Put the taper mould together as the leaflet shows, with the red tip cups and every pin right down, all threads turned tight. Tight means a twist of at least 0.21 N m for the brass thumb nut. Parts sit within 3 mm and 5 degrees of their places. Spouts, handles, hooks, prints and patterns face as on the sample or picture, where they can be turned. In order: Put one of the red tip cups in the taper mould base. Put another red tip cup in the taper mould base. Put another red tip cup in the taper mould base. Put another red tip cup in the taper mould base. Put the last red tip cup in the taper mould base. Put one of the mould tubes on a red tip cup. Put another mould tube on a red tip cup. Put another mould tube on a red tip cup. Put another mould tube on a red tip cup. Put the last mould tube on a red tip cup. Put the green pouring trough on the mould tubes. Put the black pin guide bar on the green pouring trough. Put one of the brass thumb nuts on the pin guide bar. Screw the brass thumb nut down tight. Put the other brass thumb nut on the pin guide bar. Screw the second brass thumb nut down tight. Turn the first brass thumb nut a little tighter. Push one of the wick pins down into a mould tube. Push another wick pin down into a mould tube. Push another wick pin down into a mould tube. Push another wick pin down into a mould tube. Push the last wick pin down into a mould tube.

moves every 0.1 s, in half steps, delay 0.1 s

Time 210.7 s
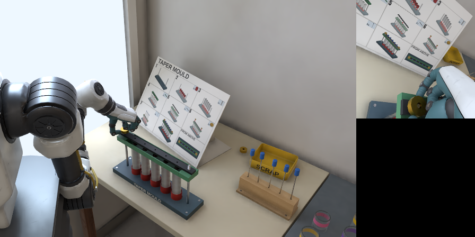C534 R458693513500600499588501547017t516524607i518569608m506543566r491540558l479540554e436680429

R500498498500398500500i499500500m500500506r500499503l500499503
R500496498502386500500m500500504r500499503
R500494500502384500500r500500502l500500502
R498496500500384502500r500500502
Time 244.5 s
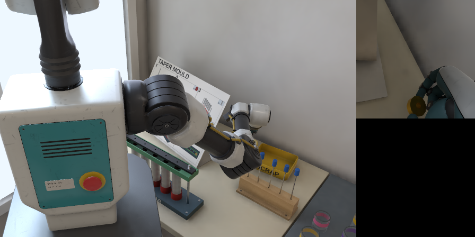C534 R567717541498600501505499600013t518526607i517566608m507545563r490542556l478541551e544658440

R479428488500504500500
R483446492500504498500
R489472495
hold
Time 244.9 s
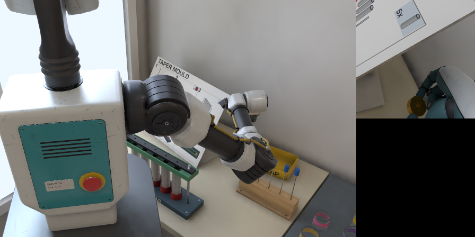C534 R564707539499600501507499600013t518526607i517566608m507545563r490542556l478541551e549655435

R498496498
hold
hold
B498502500
B493507498
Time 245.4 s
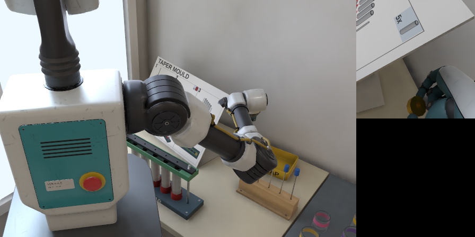C534 R564707539498600501507499600013t518526607i517566608m507545563r490542556l478541551e549655435

B485515497
B476523495
B469529494
B464535492
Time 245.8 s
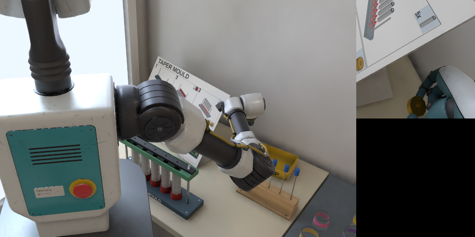C534 R558707528498600501509499600013t518526607i517566608m507545563r490542556l478541551e544655423

B460539491
B457542491
B457542491
B457543491
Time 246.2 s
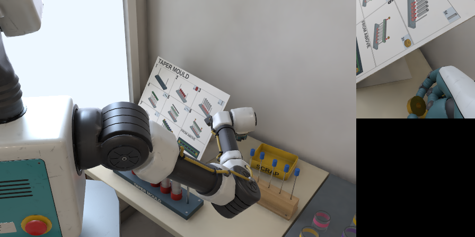C534 R547707505499600501511499599013t518526607i517566608m507545563r490542556l478541551e530655401

B459540491
B463535492
B469530494
B476523495
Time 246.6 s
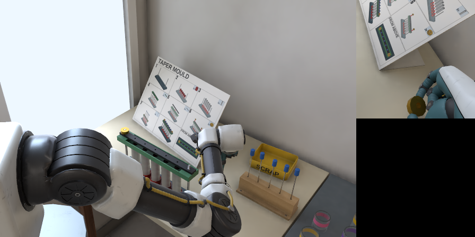C534 R537706484499600502513498599013t518526607i517566608m507545563r490542556l478541551e517655382

B484516497
B492508498
hold
hold
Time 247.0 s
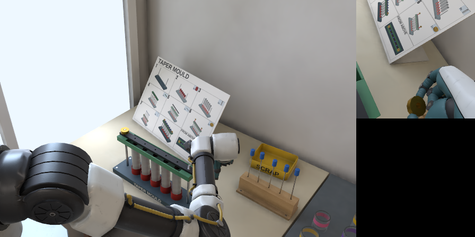C534 R534706479499600502514499599013t518526607i517566608m507545563r490542556l478541551e513656377

hold
hold
R493492495500500500500
hold
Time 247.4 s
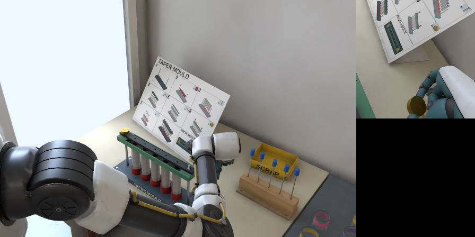C534 R535707480498600501514499599013t518526607i517566608m507545563r490542556l478541551e514655376

Rt498505497r500501499
hold
hold
hold
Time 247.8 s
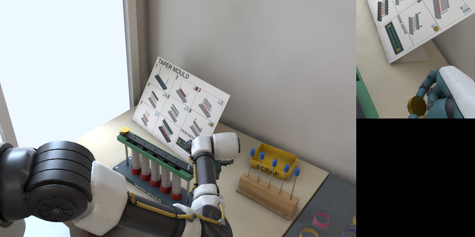C534 R535707479498600501514499599013t516527606i517566608m507545563r490543556l478541551e514655376

R485478492500506500500
R472460485500514500500
R455436475500524498500
R444424466498530498500
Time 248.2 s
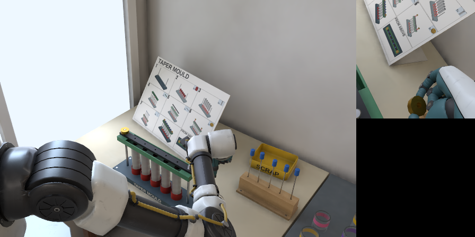C534 R531701477499600501522499598013t516527606i517566608m507545563r490543556l478541551e516654372

R437418463498532498500
R440424465498532498500
R446438470498528498500
R457454477498524500500
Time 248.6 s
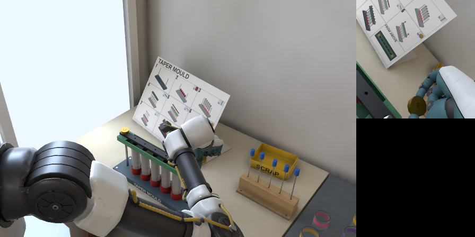C534 R520687470500600501542499591013t516527606i517566608m507545563r490543556l478541551e518652368

R468472484498518500500
R479488490498512500500
R487500495t500504498
R494508499
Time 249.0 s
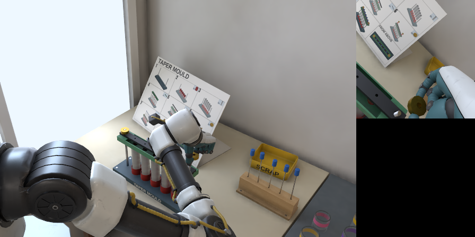C534 R515684468500600500550500587013t516527606i517566608m507545563r490543556l478541551e515656369

R498508500500502500500
R498508500
hold
hold
